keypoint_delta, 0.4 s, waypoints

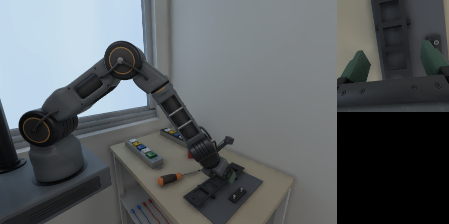R 189 382 525, 48 77 41, 63 2 -77, 94. Base. Camera 438, -1 26 97, 100 2 0

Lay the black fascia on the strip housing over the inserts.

R500502500504500499502498497 B500500500
